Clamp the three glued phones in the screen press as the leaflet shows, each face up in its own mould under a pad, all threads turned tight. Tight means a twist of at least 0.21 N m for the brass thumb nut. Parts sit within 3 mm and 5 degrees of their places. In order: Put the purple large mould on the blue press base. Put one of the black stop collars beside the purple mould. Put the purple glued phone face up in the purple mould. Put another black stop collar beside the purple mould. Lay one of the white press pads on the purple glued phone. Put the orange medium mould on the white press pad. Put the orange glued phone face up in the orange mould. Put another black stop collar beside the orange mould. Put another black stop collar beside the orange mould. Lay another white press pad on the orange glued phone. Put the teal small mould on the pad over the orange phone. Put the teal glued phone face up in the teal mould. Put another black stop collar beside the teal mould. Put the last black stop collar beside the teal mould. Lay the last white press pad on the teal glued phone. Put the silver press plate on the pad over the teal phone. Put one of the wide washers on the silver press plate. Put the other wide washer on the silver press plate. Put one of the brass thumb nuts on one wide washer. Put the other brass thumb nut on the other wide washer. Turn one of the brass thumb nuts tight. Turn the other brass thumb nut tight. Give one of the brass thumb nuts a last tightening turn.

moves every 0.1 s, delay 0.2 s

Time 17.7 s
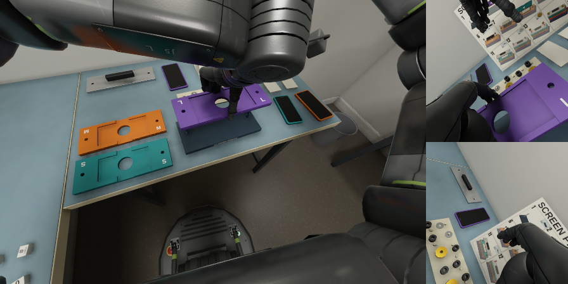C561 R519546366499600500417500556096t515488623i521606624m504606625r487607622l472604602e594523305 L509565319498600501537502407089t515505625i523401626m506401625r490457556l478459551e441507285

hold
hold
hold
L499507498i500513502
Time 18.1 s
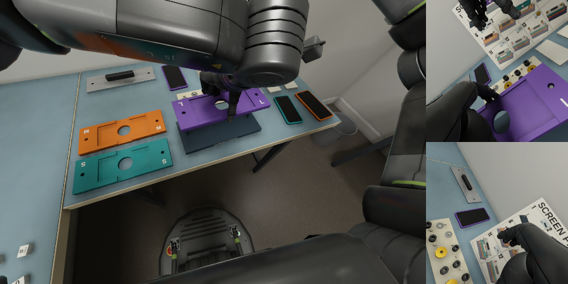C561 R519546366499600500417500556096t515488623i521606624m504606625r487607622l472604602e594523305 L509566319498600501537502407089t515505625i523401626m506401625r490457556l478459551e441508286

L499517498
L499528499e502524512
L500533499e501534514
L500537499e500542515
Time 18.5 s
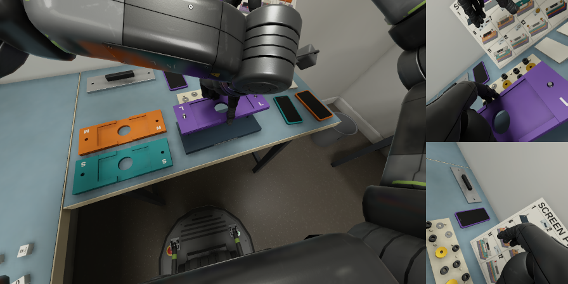C561 R519546366499600500417500556096t515488623i521606624m504606625r487607622l472604602e594523305 L509570319498600501537502407089t515505625i524401626m506401625r490457556l478459551e441509286

L500535498e501539512
L499529498e500530508
L499521498t501482502i499510502m500508500e500524506
L499512499t500494501i500503501m500503500
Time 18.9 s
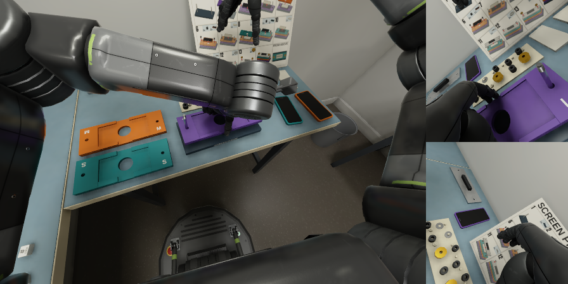C561 R519547366499600500417499556096t515488623i521606624m504606625r487607622l472604602e594523305 L509584319498600501537502407089t515505625i524401626m506401625r490457556l478459551e441523291

L499505499t500501500i500499500m500499500
L499500499t500502500i500499500m500499500
Lt500502500i500499500m500498500
Lt500502500i500498500m500498500
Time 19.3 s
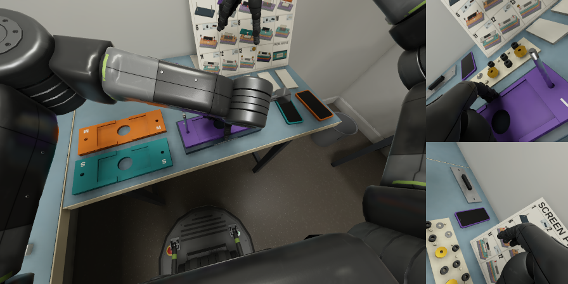C561 R519546366499600500417500556096t515488623i521606624m504606625r487607622l472604602e594523304 L509588319498600501537502407092t515506625i524399626m506399625r490457556l478459551e441529292

L499499499t500504499i500497499m500495500r500501501l500501501
L499494499t500505498i500497499r500501502l500501504
L499486499t500506498r500502506l500501503
L499472499500501500500t500503499i500497499r500501504l501502504
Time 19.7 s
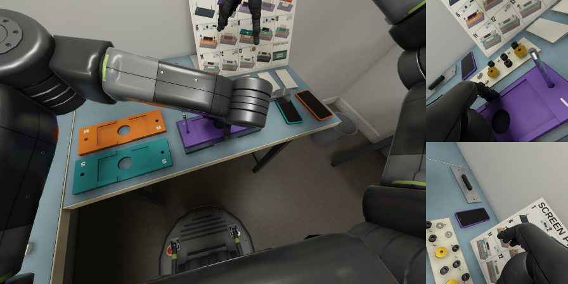C561 R519546366499600500417500556096t515488623i521606624m504606625r487607622l472604602e594523305 L509589319498600501537502407096t515509624i524398626m506395625r490458557l478459552e441529293

L497463502500502500500t500494501i500503500m500503500r500501507l501501505
L489469514500503499500t500488502i500509501m500509500
L479484527499504499500t500486501i500513500m500512500
L470500538499504499500t500488501i500512500m500512500
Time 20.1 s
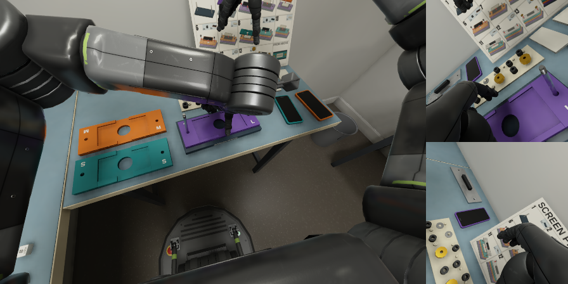C561 R519546366499600500417500556096t515488623i521606624m504606625r487607622l472604602e594523305 L508579319498600501535502407096t515510623i524398625m506395625r490460564l479461558e440524292

L468510542499504499500t500492500i500511500m500512500r500500501
L468515542500504499500t500494500i500513500m500512500
L471514539500504499500t500494500i500512500m500512500
L476511530t500491500i500512500m500512500
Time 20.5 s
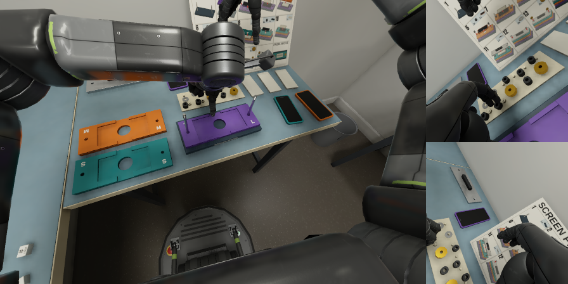C561 R519546366500600500417500556096t515488623i521606624m504606625r487607622l472604602e594523305 L498579333499600500531500405068t515495625i524413625m506411625r490460566l479461559e430524290

L484507519t500490500i500511500m500512500
L492503509501501500500t500490500i500505500m500511500
Lt500490500i500505500m500505500
Lt500500499i500501500m500501500
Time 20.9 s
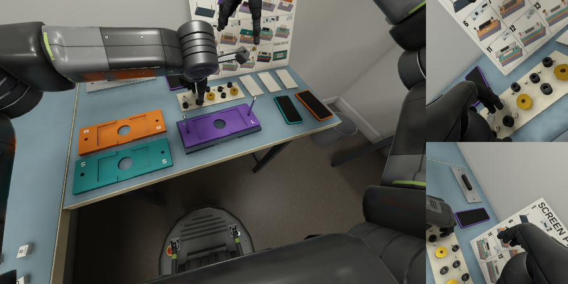C561 R519546366499600500417500556096t515488623i521606624m504606625r487607622l472604602e595523304 L490583344500600499528499404042t515485625i524429625m506426625r490460566l479461559e424529289

Lt500493499i499506499m500504499r500500499l500500499
L499499499t500498500i500501500m500502500r500501500l500500501
Lt500496500r500501500
L499501499t500497500i500501500m500501500r500500501l501500500
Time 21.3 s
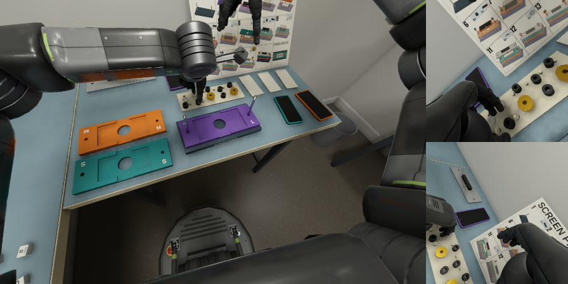C561 R519546366499600500417500556096t515488623i521606624m504606625r487607622l472604602e594523304 L490583345500600500527500404031t515478624i524433625m506432625r490460566l478461559e423529289

L499507500t501488497i499506498m500506498r500499498l501500498
L500513500t500498500i500499500m500499500r500499500l501500500
L500517500m500498501l500500501
L500516499t499502501i501500501m500501501r500500501
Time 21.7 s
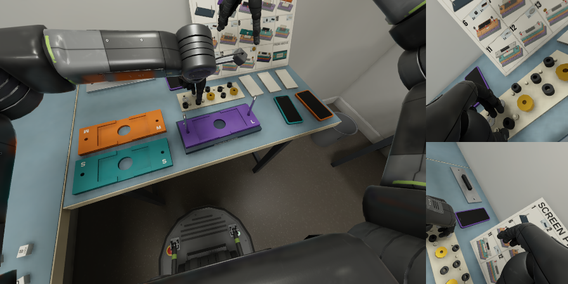C561 R519546366499600500417500556096t515488623i521606624m504606625r487607622l472604602e594523304 L490585345500600500527500404020t516471623i523436624m506435624r490460565l479461559e423529289

L499512499t500498500i500504500m500504500
Lt500496500m500505500
L499502499t500496500i500505500m500505500
Lm500505500
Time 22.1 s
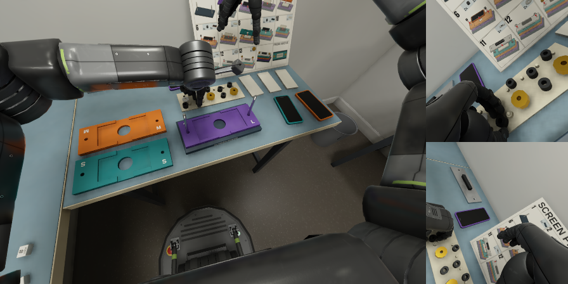C561 R519546366499600500417500556096t515488623i521606624m504606625r487607622l472604602e594523304 L490591345500600500527500404020t515472624i524436625m506436625r490460566l479461560e424533290

Lt500497500i500504500m500505500
L500499499t500501500i500505500m500502500
Li500506500m500499500
Lt500497499i499501499m500502499l500500499
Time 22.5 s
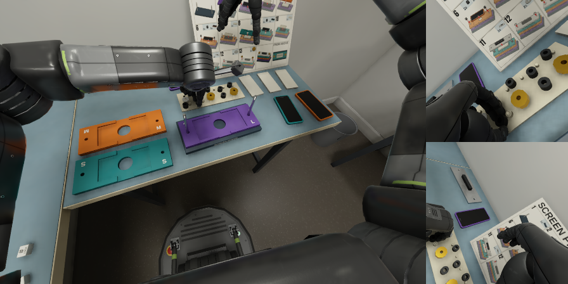C561 R519546366499600500417500556096t515488623i521606624m504606625r487607622l472604602e594523304 L490591345500600500527500404014t515470624i524439626m506440626r490460566l479461560e424533290

Lt501490498i499502499m500504498r500500497l500500498
Lt501491499i499501499l501500497
Lt500495499m500502499r500500497
Lt500495499m500503499r500500497l500500498
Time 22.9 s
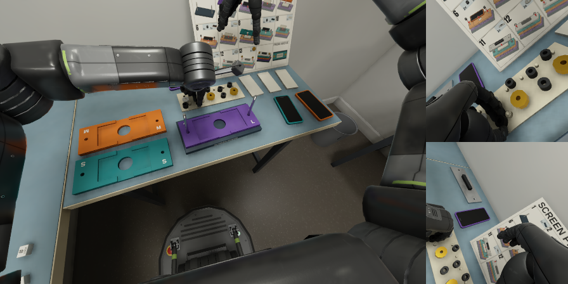C561 R519546366499600500417500556096t515488623i521606624m504606625r487607622l472604602e594523304 L490591345500600500527500404013t515469624i524440625m506441625r490460565l479461559e424533290

Lr500500497l500500498
Ll500500498
Lr500499498l500499498
Rm500497500
Ri498500500m500480498r500487501l500497502
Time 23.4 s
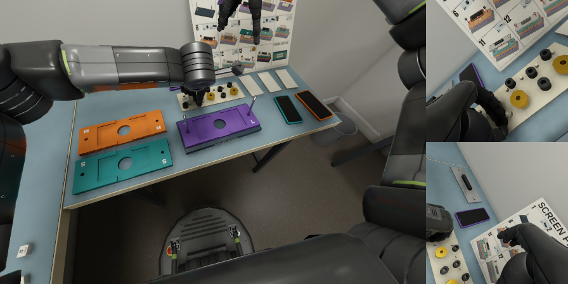C561 R519546366499600500417500556096t515488623i521606624m504606625r487607622l472604602e594523304 L490591345500600500527500404013t515469624i524440626m506441625r490460560l479460555e424533290

Ri496500500m500453483r500460494l502476507
Ri495500500m502444459r502439468l506444494
Rm503461454r503449451l507439465
Ri498500500m502484467r502476453l504462454
Rr501495474l501490464
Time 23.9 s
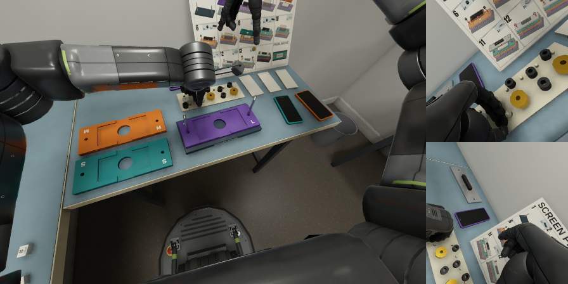C561 R519546366499600500417500556079t515488623i517606624m504559608r487564614l474576609e594523304 L490591345500600500527500404013t515469624i524440626m506441625r490459560l478460554e424533290

Rl500500488 Lr499499499l500500499
Rm500500499l501500498
Rr500500499l501500498 L499497499
Rt500501500i500499500l501501497 L499493499t500494498
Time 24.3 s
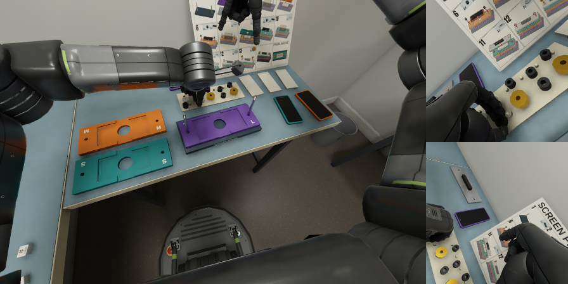C561 R519546366499600500417500556072t515488623i516605624m506543575r490540567l478538562e594523304 L490591345500600500527500404013t515469624i524440626m506441625r490458559l478460554e424533290

R495501500501498499500t500505501i500496501 L499484499500501500500
R489505501503495499500i500496501l500501499 L499475498500502500500
R478513503505490499500t500505502i500494502 L499463495500507500500i500503499r500500499
R469520505508485499500t500508502i500490502m500500498r500501499l500500499 L498454490500513500500
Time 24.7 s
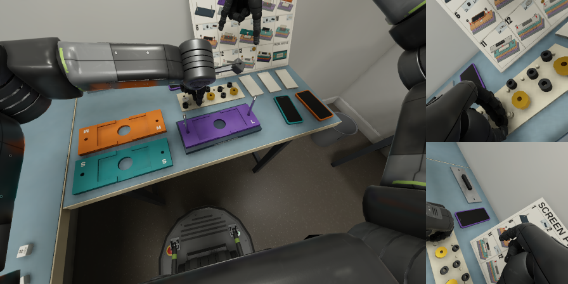C561 R519546366500600500417500556069t515490623i516604624m506543575r490540566l479539560e594523304 L490589345500600500527500404013t515469624i524440626m506441625r490458559l478460553e424532290

R461525506509482499500t500503501i500497501m500500499r500501500l501500500 L496455476500517499500
R459525506510481499500t500506501i500495501m500500499r500500499l500500499e476513513 L493464461500518499500i499503499l501499499
R458526506510481500500t500509501i500492501m500500497r500500497l500500498e474514513 L491472449500518500500t500493499
R459525507511481500500t500514501i500487501l500500497 L490474445500518500500
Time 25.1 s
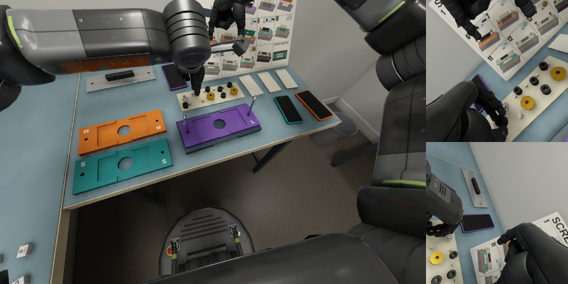C561 R509553368500600509409497541057t515497625i516595627m506543573r490540566l479539559e588527308 L490574342500600500513500401013t515469624i524440625m506441625r490458558l478460553e419524287

R460527507511480499500t500509501i500491501m500500497r500500497 L491476445499517500500
R460527508511480499500t500490498i500511498m500500503r500500502l500500502 L491477447499517500500
R459527507510481499500t500487498r500500502l500500502 L492481456499514500500
R460527507510481499500 L494485467500511500500
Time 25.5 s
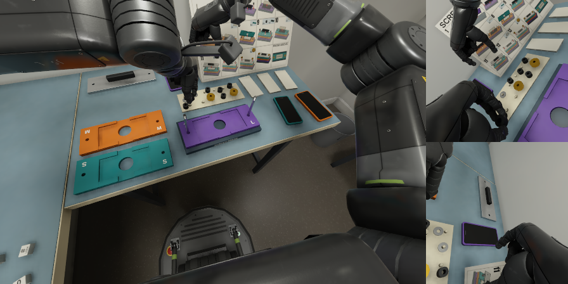C561 R494564372497598521402494517040t515508626i516584628m506543570r490540563l479539557e579533313 L487565323500600501491501400013t515469625i524440625m506441625r490458558l479459552e407520280

R460526507510481500500r500500502l500500501 L497491480499506500500
R461526508510481500500
R463528507510481500500e459517503
R467529506511481499500
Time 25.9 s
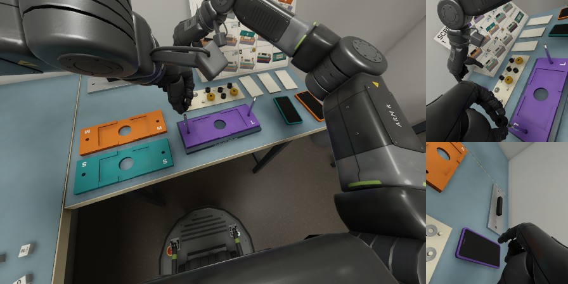C561 R478574376492594532401494491060t515496625i516598626m506543574r490540565l478539559e565541317 L485559310500600501476501403013t515469625i524440625m506441625r490458558l479459552e400518274

R477527504509484499500
R488521502507488499500
R497513500504493500500
R500505499
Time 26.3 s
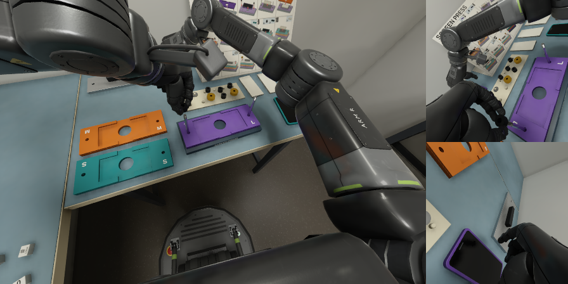C561 R466584378484590541406498467060t515496625i516598625m506543574r490540566l478539559e552547317 L485559309500600500476500403013t515469625i524440625m506441625r490458558l479459552e400518274

hold
hold
hold
hold
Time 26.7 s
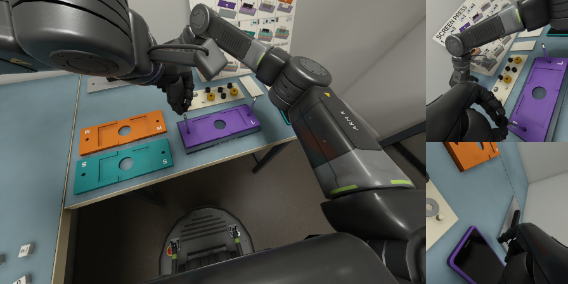C561 R464588379481588543408499461060t515496625i516598625m506543574r490540566l478539559e550549317 L485559309500600500476500403013t515469625i524440625m506441625r490458558l479459552e400518274

R501499499
R502498499 L502499499
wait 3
R499504501500499500500
R498509503
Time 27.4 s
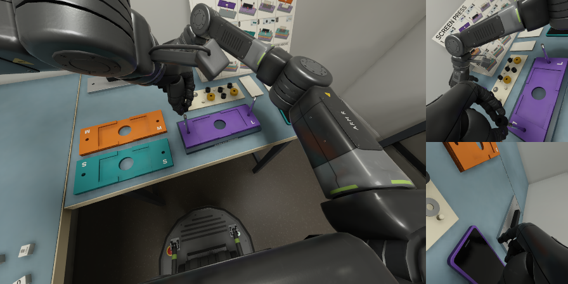C561 R465588379481588543408499461060t515496625i516598625m506543574r490540566l478539559e550549317 L485559309500600499476500403013t515469625i524440625m506441625r490458558l479459552e400518274

R498509503 L500499499
R499504501501499500500
hold
hold
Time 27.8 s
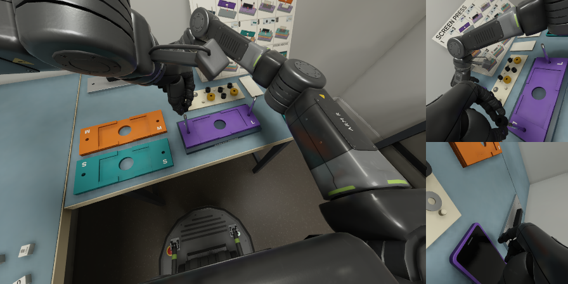C561 R464591380481588542408499460060t515496625i516598625m506543574r490540566l478539559e548551317 L485559309500600499476500403013t515469625i524440625m506441625r490458558l479459552e401518274

hold
R500504501 L500505499
R498508504t500502500i500497500 L500511499
R498509504t500504500i500495500 L499514499
R498505502t500504500 L499511500
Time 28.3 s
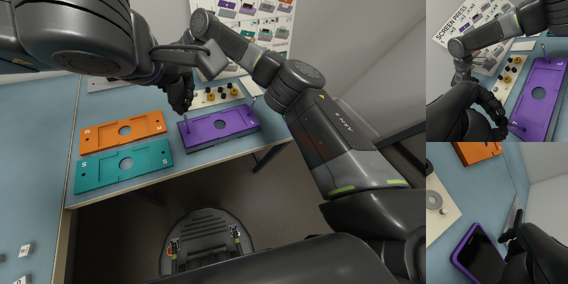C561 R464591380480588543408499460060t515496625i516598625m506543574r490540566l478539559e547551317 L485560309500600500476500403013t515469625i524440625m506441625r490458558l479459552e400518274

R500502500t500505500i499496500 L500507499
Rt500506500i499495500 L501505499
Ri500495500 L501504500t501493498r500499499
Rt501506500i500495500 L500503500
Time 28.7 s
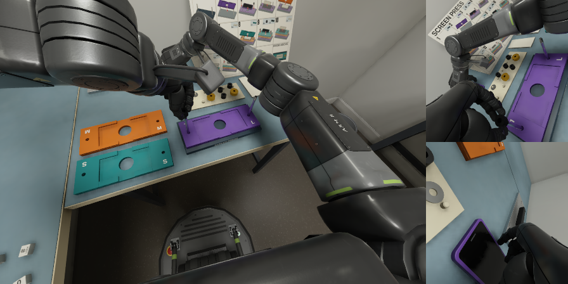C561 R463594382480588543409499460056t514498624i515594625m506543574r490540566l478539559e545552316 L485564310500600500476500403013t515469625i524440625m506441625r490458558l479459552e400520275

Rt502506500i501495500 L500503499
Rt502507500i501494500
Rt502502501
Rt502507501i501494501r500500499
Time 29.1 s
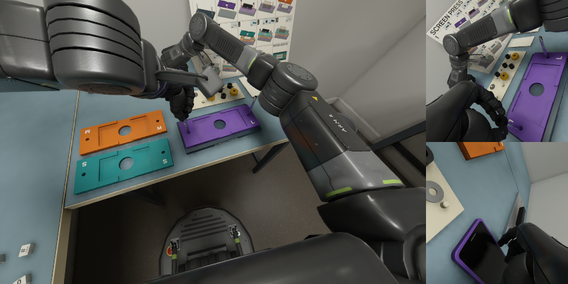C561 R463594382480588543408499460051t513501624i514590625m506543574r490540566l478539559e544552316 L485566310500600500476500403013t515468624i524440625m506441625r490457557l479459552e400521275

Rt502515501i501487501m500500498r500500497l501500498
Rt503524499i502480499m500500497
Rt503524499i502478499m500500497r500500497l501501497
Rm500500497r500500497
Rm500500497r500500497l501500498
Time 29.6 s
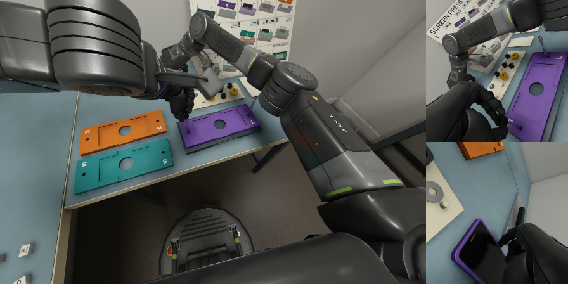C561 R463594382480588543409499460048t513503624i514589625m506544572r490540564l479539558e544552316 L485566310500600500476500403013t515468624i524439626m506440625r490457557l479459552e400521275

Rm500500497r500500497l500500498
hold
Rm500500497r500500497l500500498 L501503499
L500510499
Rm500500497r500501498l500501498 L500519499
L500527499
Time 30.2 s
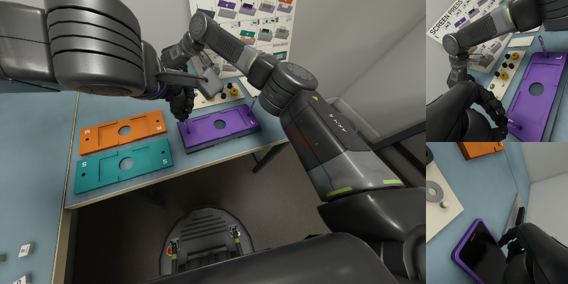C561 R463594382480588543409499460048t513503624i514588625m506544567r490540559l479540554e544552316 L485566310500600500476500403013t515468624i524439626m506440625r490457557l479459552e400521275

Rm500501498r500501499l500501498 L501534499500500500500
L501537499
Rm500501498r499501499l500501499 L501530499
L501522499
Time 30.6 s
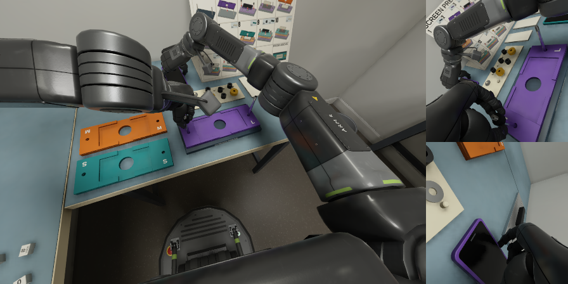C561 R463594382480588543408499460048t513503624i514588625m506544564r490541557l478541552e544552316 L485575310500600500476500403013t515468624i524439626m506441625r490457557l479459552e399527277

L501513499t500497499i500502499m500502499
Rr500501499 L501507499t500499500i500501500m500501500
Lt500501500i500499500m500499500
Lt500502500i500498500m500498500
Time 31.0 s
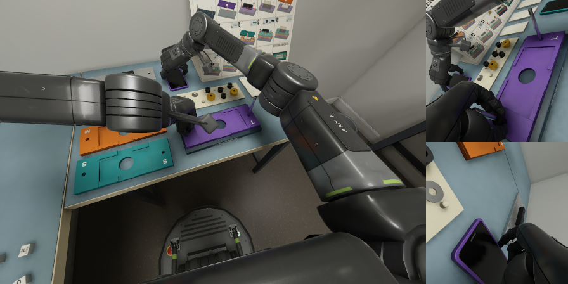C561 R463593382480588543409499460048t513503624i514588625m506545562r490542557l478542551e544552316 L485585310500600500476500403013t515468624i524439626m506441625r490457557l479459552e399532278

L500496499t500502500i500497500m500497500
L500489499t500503500i500497500m500497500
R501499498 L500475499t500504500i500494500m500493500r500500502l500501502
R501496499 L500459500i500496500m500495500l501502503
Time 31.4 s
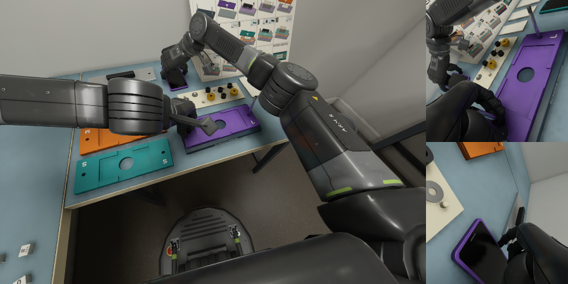C561 R463594382480588543409499460048t513503624i514588625m506545562r490542556l478542551e544552316 L485585310500600500475500403017t515470624i524437626m506438626r490457557l479459552e399533278

R502489496499502500500 L500446500r500503504l501502503
R503482492500505500500 L500440499r500501503l501502503
R506476485500510500500 L490450495l500501503
R510476477500515500500e539481503 L472471490r500500502
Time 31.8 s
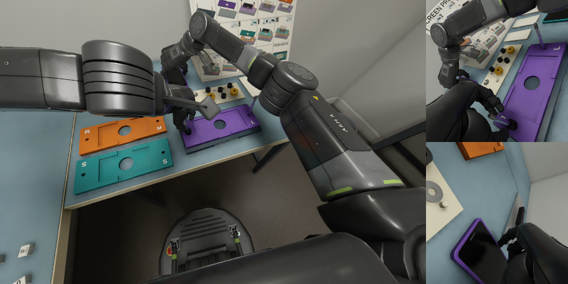C561 R463593382481588543408499460048t515503624i515588625m506545562r490542556l478542551e545552316 L485573309500600500475500403026t515474624i524432626m506432626r490458560l479460555e400525276

R512477471500519500500 L453493486r500500502l500500502
R512480468500521500500 L444505484r500500502e451515456
R513482467500521501500 L448508485r500500502l500500501
R515485468499521501500 L461507489r500500502l500499501
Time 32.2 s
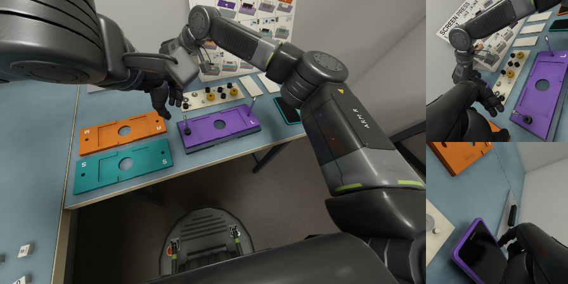C561 R466585375488588546403500476048t515503624i515588625m506545562r490542556l478542551e558545317 L476560307500600500476500403026t515474624i524432626m506432626r490459563l479462558e392521268

R518488469499521501500 L477504493
R520492470499521500500 Lr500501501
R522495470499522500500t500522499r500501500 L499500499
R523497470499522500500
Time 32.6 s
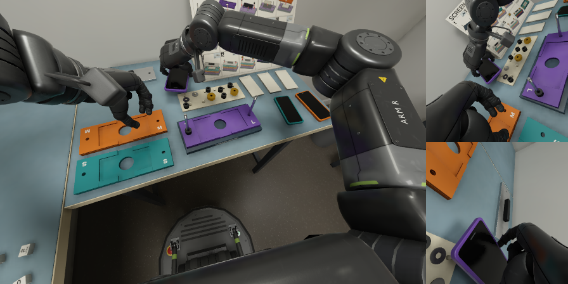C561 R473579364501588547400499503048t515503624i515588625m506545562r490542556l478542551e570536316 L460563303501600500475500403026t515474624i524432626m506432626r490459565l478461559e379526255

R523498471500522500500e510490496
R523498471500521500500e508490496
R523499471500521500500e504491497
R523499471499521500500e503491497
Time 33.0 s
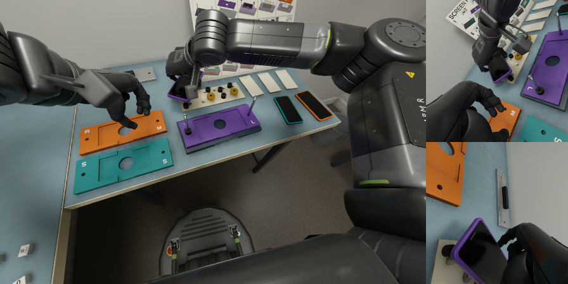C561 R481579353514588545405499530048t515503624i515588625m506545562r490543556l478542551e576531314 L460563302500600500476500403026t515474624i524432626m506432626r490460566l478461559e379526254

R523499471499521500500
R523498471499521500500
R524499471500521499500
R524498471500522499500 L500499499
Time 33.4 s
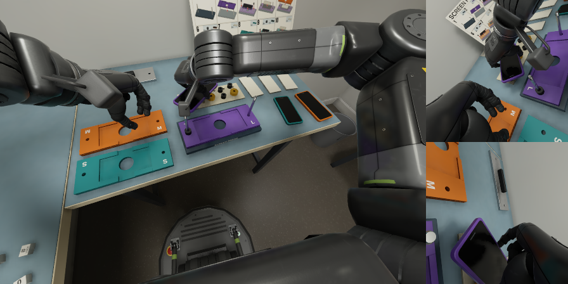C561 R490579343525588540416499555048t515503624i515588625m506545562r490543556l478542551e578528313 L460563303500600500476500403026t515474624i524432626m506432626r490460566l478461559e379527254

R523498471500522499500
R523499471499522500500e492494501
R521502474499521500500e489494501
R518507477499520500500e488495502
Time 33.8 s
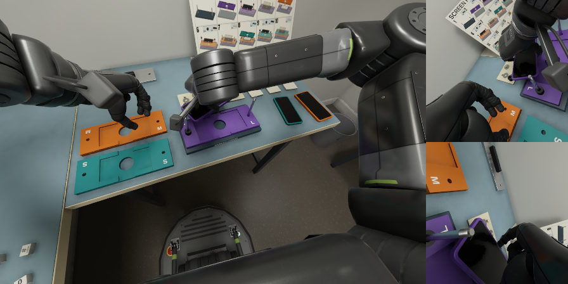C560 R500579332535588531434499575048t515503624i515588625m506545562r490543556l478542551e577526313 L459563303500600500476500403026t515474624i524432626m506432626r490460566l478461559e379527254

R513510483499518499500t499522499e484494502
R507512491499514499500e486494502
R503509496500509499500e488494501
hold
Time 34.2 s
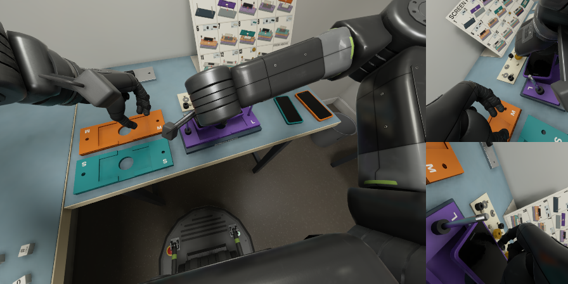C561 R507581323541589521456499590048t514503624i515588625m506545562r490543556l478542551e573524313 L459563302500600500476500403026t515474624i524432626m506432626r490460566l478461559e379526254

hold
hold
R502502497499501499500
R504505495499502498500e496497500
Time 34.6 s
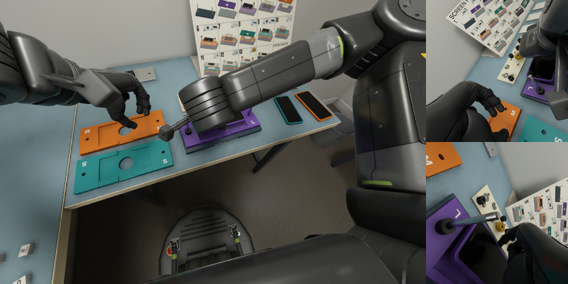C561 R508584322544588518463500593048t513503624i515588625m506545562r490543556l478542551e570522313 L459563303500600500476500403026t515474624i524432626m506432626r490460566l478461559e379526254

R506508493499502497500e494493499
R505506494e495491498
R504506495499501498500e495495499
R502505498
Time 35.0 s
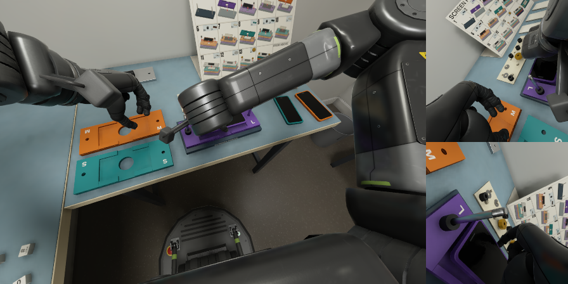C561 R509586321546587516465501594048t513503624i515588625m506545562r490543556l478542551e568522313 L459563303500600500476500403026t515474624i524432626m506432626r490460566l478461559e379527254

hold
R502504499t502522499
hold
hold
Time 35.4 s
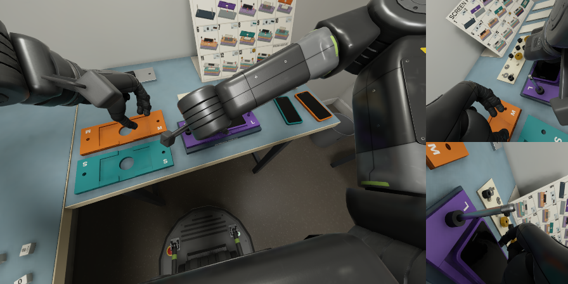C560 R510587321547587516466502594048t512503624i514589625m506545562r490543556l478542551e567520314 L459563303500600500476500403026t515474624i524432626m506432626r490460566l478461559e379527255

R501501499499499500500
R501499498499498500500
R500499498500498500500
R499501497
R499503497499499500500
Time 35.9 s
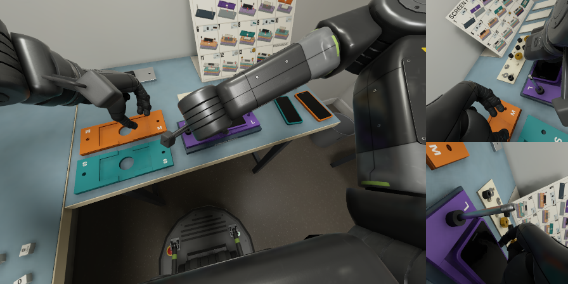C561 R510587320547587517464501593048t513503624i514589625m506545562r490543556l478542551e567520313 L459563303500600500476500403026t515474624i524432626m506432626r490460566l478461559e379527254

R499504498
hold
hold
hold
